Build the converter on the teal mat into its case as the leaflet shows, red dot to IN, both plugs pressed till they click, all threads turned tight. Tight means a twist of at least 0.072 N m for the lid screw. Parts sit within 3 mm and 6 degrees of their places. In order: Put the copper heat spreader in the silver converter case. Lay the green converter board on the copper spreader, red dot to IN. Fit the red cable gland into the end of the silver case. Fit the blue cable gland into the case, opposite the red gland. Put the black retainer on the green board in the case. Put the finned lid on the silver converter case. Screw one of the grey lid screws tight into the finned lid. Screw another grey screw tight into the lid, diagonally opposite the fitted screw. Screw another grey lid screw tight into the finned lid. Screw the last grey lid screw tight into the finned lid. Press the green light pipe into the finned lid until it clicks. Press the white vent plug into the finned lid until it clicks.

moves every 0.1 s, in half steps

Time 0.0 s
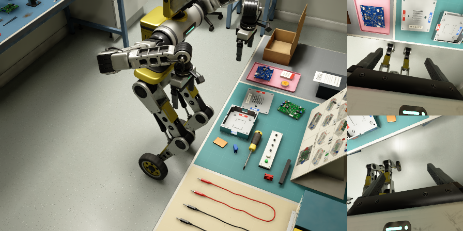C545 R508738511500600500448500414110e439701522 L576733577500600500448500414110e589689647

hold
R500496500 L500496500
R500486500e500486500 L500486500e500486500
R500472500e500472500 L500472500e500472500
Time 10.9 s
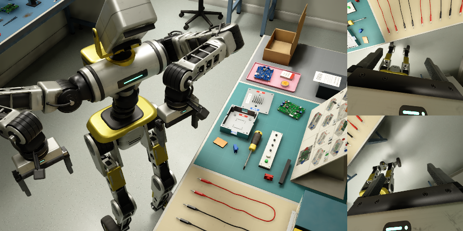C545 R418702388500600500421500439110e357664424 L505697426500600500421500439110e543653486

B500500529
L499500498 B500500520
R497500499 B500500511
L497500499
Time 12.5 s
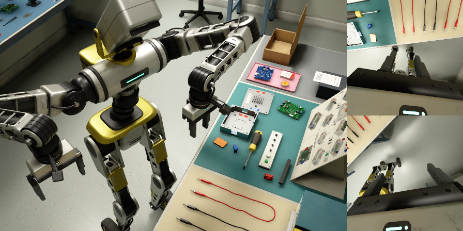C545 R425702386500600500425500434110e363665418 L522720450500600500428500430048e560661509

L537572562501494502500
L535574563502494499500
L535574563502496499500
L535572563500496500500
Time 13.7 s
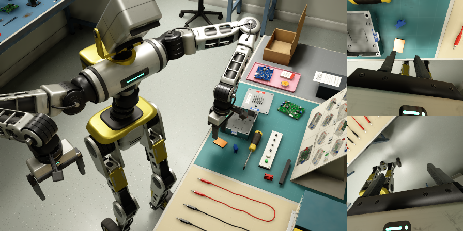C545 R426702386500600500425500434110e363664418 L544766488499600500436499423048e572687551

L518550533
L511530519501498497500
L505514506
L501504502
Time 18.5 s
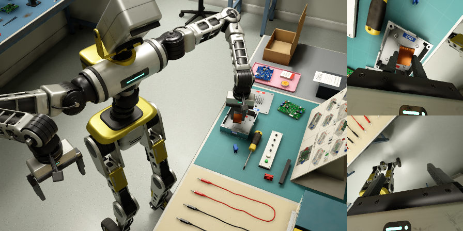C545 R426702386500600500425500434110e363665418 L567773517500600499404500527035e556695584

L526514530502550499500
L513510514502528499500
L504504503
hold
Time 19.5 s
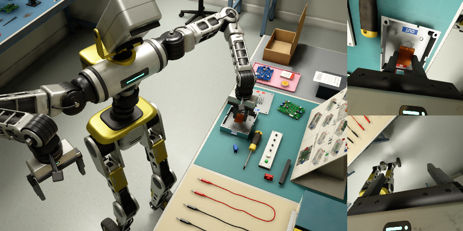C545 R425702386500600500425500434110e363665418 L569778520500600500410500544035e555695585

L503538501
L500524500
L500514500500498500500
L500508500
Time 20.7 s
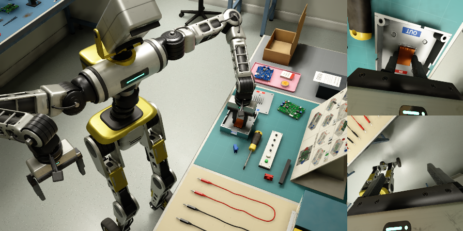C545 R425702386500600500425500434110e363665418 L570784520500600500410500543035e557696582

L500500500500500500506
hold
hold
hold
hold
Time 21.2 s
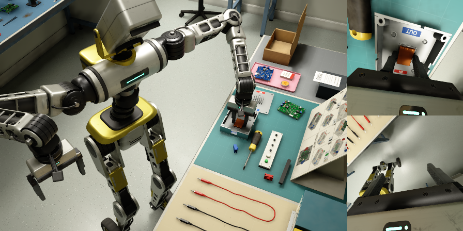C545 R425702386500600500425500434110e363665418 L570784520500600500410500543041e557696582

L500490500
L499480498
L499466498
L503456501
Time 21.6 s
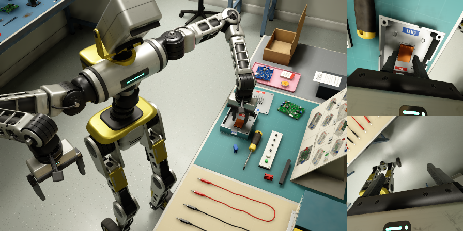C545 R426702386500600500425500434110e363665418 L570779519500600500410500543041e556695584

L522458509500492500500
L545466516500480500540
L572476525501460502540
L593484531501444502540
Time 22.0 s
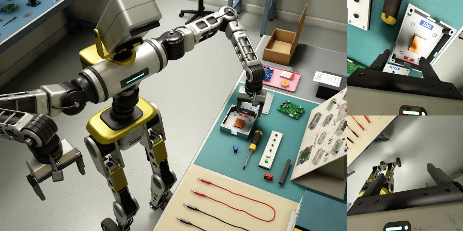C545 R425702386500600500425500434110e363665418 L581772524500600500403500523086e554695586

L602492535500438500512
L602496535499436498500
L602500535500436500500
L602502535502436499500
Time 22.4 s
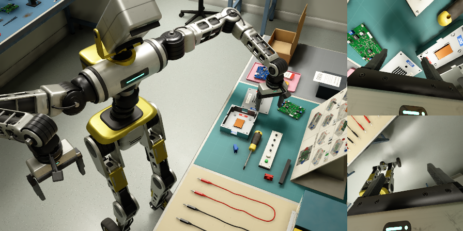C545 R425702386500600500425500434110e363665418 L603771531499600500403499475089e557694583

L602504535502436499500
L600506536499436498500
L594510532499440498500e536500445
L583514529502448499500e535502439
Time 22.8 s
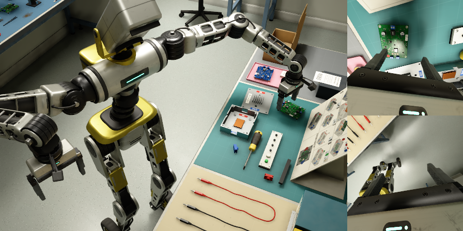C545 R426702386500600500425500434110e363664418 L624773538499600499425499434089e564695573

L559516520502462499500e527504447
L535514512501476497500
L516508506
hold
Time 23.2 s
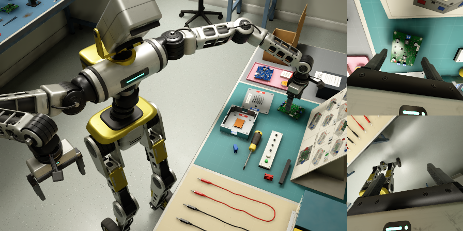C545 R425702386500600500425500434110e363664418 L631776540500600500436500424089e568695565

L501500502500500500500
hold
hold
L500518500
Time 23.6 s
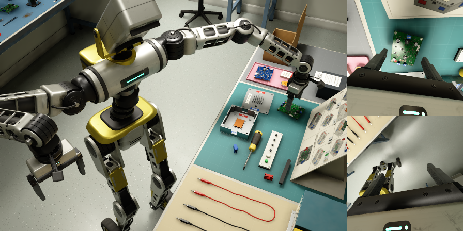C545 R425702386500600500425500434110e363664418 L631776541500600500436500423089e568696565

L500534500502498499500
L500534500
L500524500500500500500
L500520500
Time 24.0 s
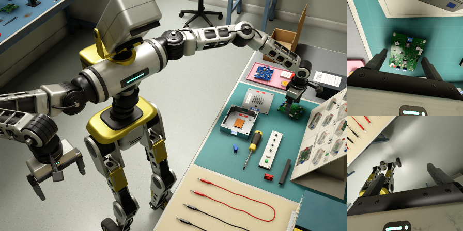C545 R425702386500600500425500434110e363664418 L631782541500600500436500423089e568698562

L500520500
L500514500
L500508500
L500504500
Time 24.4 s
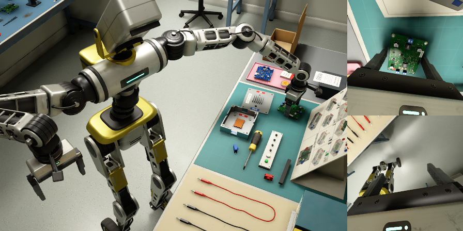C545 R425702386500600500425500434110e363664418 L631785541500600500436500423089e569699561

hold
hold
L500500500500500500486
hold
hold
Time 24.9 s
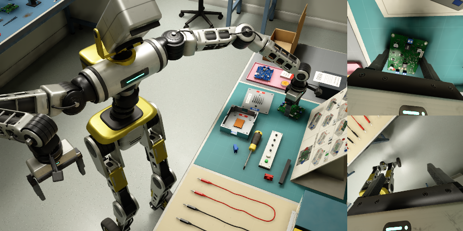C545 R425702386500600500425500434110e363664418 L631785541500600500436500423079e569700561

hold
hold
L500500500500500500494
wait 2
L500490500
L500478500
L500466500
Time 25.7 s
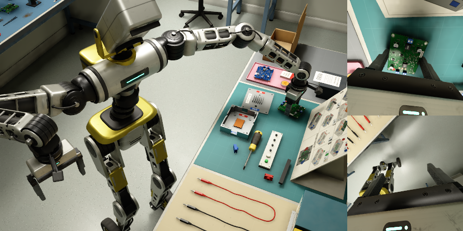C545 R426702386500600500425500434110e363664418 L631783541500600500436500423079e569699562

L496460500
L478460491500508500500
L455466484500520500500
L428474475500540500500
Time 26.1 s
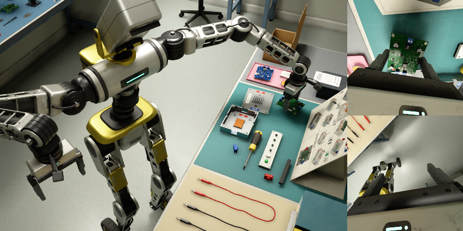C545 R426702386500600500425500434110e363664418 L626775539500600500431500428079e566695569

L409482469500556500500
L400488464500564500500
L398492463499566503500
L398496463499564503500
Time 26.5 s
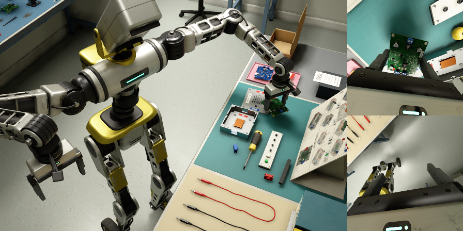C545 R425702386500600500425500434110e363664418 L605772532501600500406501465079e558694582

L396500464501564502500
L398502463500566500500
L400504464500564500500
L406508466499560503500
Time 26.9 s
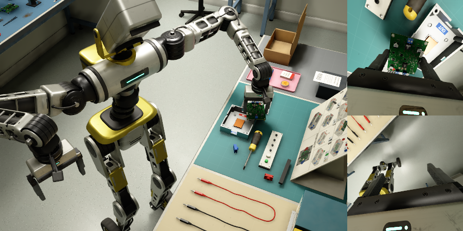C545 R425702386500600500425500434110e363664418 L583772524501600500401501513079e554694586

L414510470499552503500
L441512480501538502500
L465512488501524502500
L484508494
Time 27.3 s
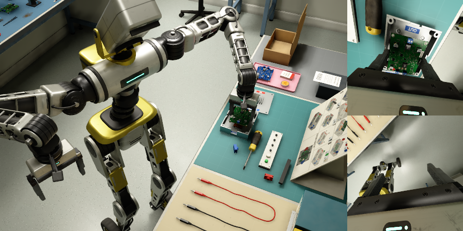C545 R425702386500600500425500434110e363664418 L570775519500600500409500542079e555694585

L496502500500504500500
L500500500
hold
hold
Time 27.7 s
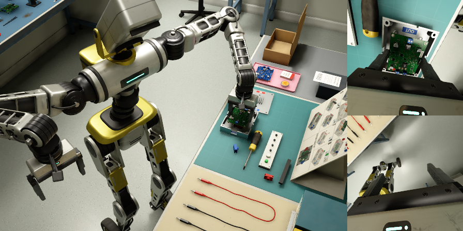C545 R425702386500600500425500434110e363664418 L569775519500600500410500544079e555694585

L503502501500498500500
L503508501
L501528502
L500544500
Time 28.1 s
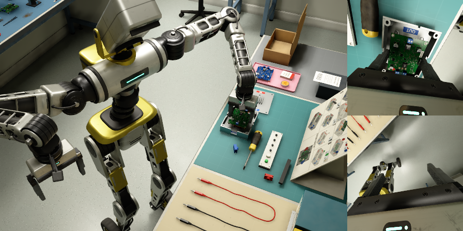C545 R425702386500600500425500434110e363664418 L570778519500600500410500543079e556695584

L500540500
L500526500
L500514500
L500508500
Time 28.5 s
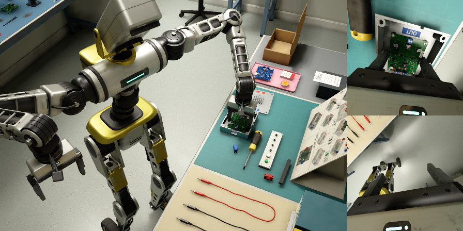C545 R425702386500600500425500434110e363664418 L569784519500600500410500543079e558695582

L502504499
hold
hold
L500500500
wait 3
L500500500500500500510
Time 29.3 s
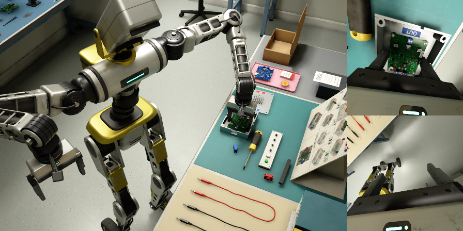C545 R425702386500600500425500434110e363665418 L569784519500600500410500543079e558695582

L500500500500500500507
hold
L502502499
hold
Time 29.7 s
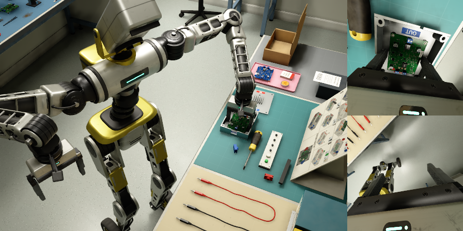C545 R425702386500600500425500434110e363664418 L569784520500600500410500543086e558695582

hold
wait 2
L502492499
L502480499
L500466500
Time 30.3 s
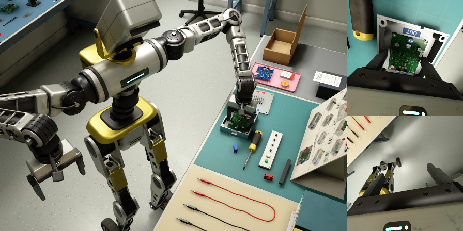C545 R426702386500600500425500434110e363664418 L570782519500600500410500543086e557695583

L501458497
L506460479500508500500
L513468454500518500500
L520478426500536500500
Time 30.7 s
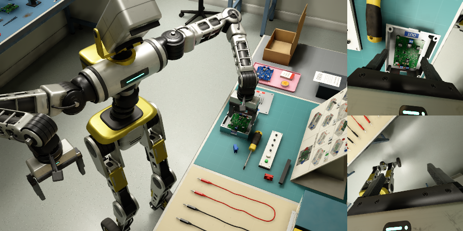C545 R425702386500600500425500434110e363664418 L571774515500600500413500549086e558695581

L524484408500552500460
L527490400500560500460
L529494399500560500460
L529496399499560498470e536498400
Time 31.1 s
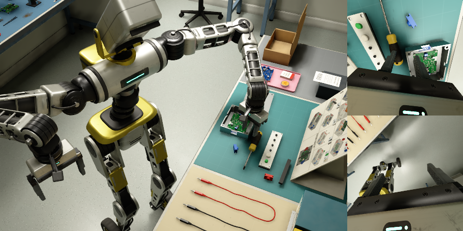C545 R426702386500600500425500434110e363664418 L577772494500600500440500580046e568696562

L527498400499560498500
L527500400499560498500
L527504400500562500500
L529504399500562500500
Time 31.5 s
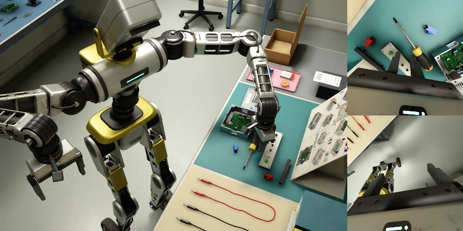C545 R426702386500600500425500434110e363664418 L583772472500600500482500598026e573697540

L528506402499560498500
L527508409499556498500e490508402
L523512420500550500500
L517514443499536498500
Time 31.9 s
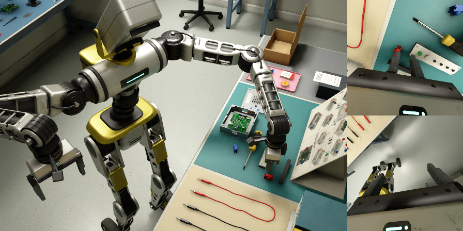C545 R425702386500600500425500434110e363665418 L588773452500600500523500597026e571699519

L509514469497522499500
L506508488497510499500
L503502496
hold
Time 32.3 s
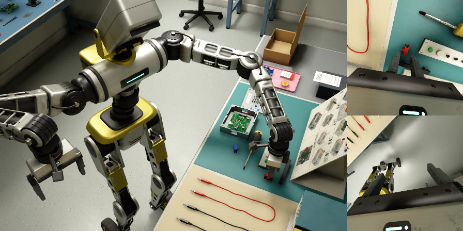C545 R425702386500600500425500434110e363665418 L589775447501600499533500594026e569701515

L500500500500500500500
hold
L500504500
L498518501500504500500
L496530500503508501500
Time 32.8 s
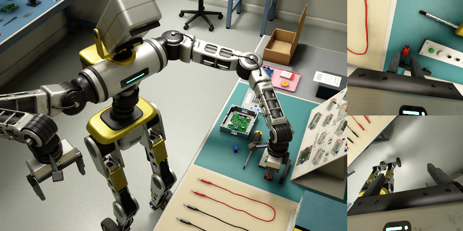C545 R425702386500600500425500434110e363665418 L589778448500600499535500594026e569702514

L496532500
L497524499
L500522500
L500520500
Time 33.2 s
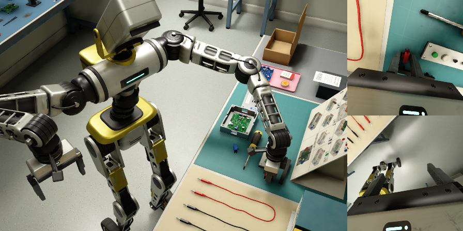C545 R425702386500600500425500434110e363665418 L588783447500600501537499593026e568705512

L500514500
L500508500
L500504500
hold
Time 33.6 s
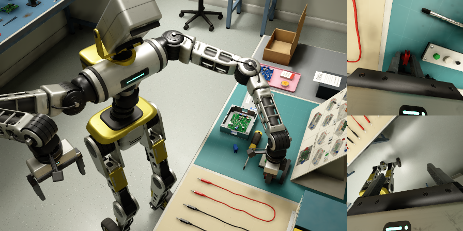C545 R425702386500600500425500434110e363665418 L588785447500600500537500593026e568706512

L500500500500500500486
hold
hold
L500500500500500500494
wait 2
L500490500
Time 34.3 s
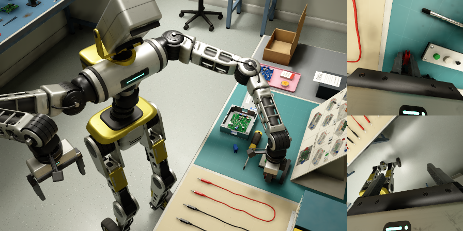C545 R426702386500600500425500434110e363665418 L588785447500600500537500593016e568706512

L500478500
L500466500
L500460504500498500500
L497462526500484500500e514470533
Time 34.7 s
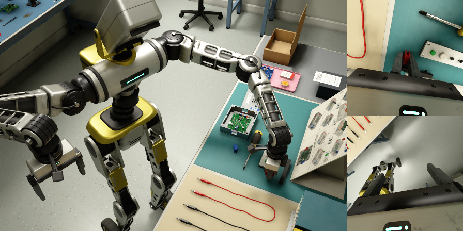C545 R425702386500600500425500434110e363665418 L588778448500600500536500593016e569703514

L493470550500466500500
L491478578498434501500
L487484597499406503500
L485488607501392502500
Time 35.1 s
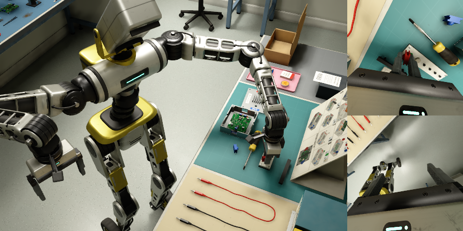C545 R426702386500600500425500434110e363665418 L587774460500600499501501600016e573698532

L486492609501390502500e499484603
L485494607501390502500
L485496607501390502500
L486500609501390502500
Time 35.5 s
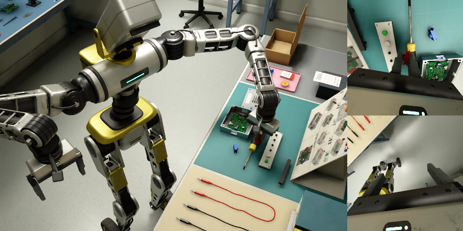C545 R425702386500600500425500434110e363664418 L583772487500600499421500561016e571696555

L488500608501390502500
L487500606501388502500
L485502607501388502500
L485504607501390502500
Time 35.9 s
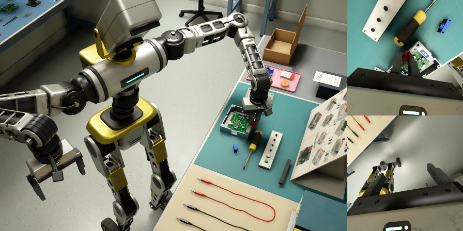C545 R426702386500600500425500434110e363664418 L581772510500600499402499483016e561695577

L487506606500392500500
L488508599500398500500e437492571
Re500502500 L487510588501408502500e439496558
L490510562501434502500e460498537
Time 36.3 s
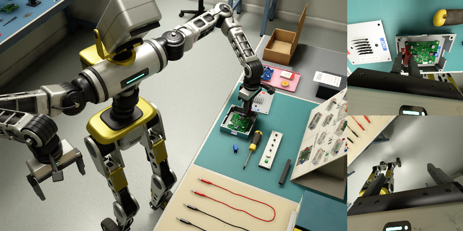C545 R425702386500600500425500434110e363665418 L578773532500600499440499420016e548693593

L495510536501460502500e479496517
L499508516503480501500e494498505
L500504504e498500501
Le500500500
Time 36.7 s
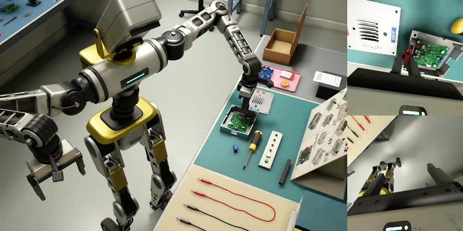C545 R426702386500600500425500434110e363665418 L577775536500600500457500410016e545693595

hold
hold
L502500499499502498500
L502502499
L500508500
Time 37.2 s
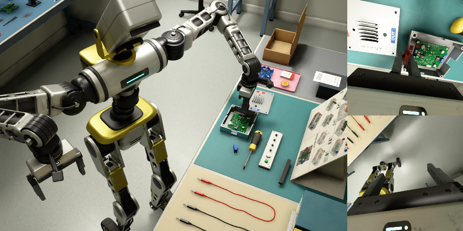C545 R425702386500600500425500434110e363665418 L577775536501600500456500410016e545693595

L500510500
L500512500
L500512500
L500512500
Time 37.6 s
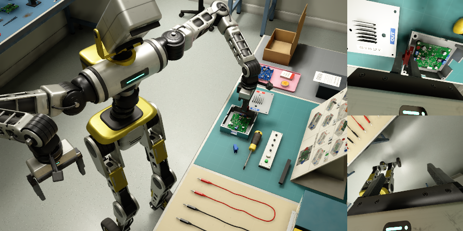C545 R426702386500600500425500434110e363665418 L577778536500600499456500410016e546693594

L500510500
L500510500
L500512500
L500512500
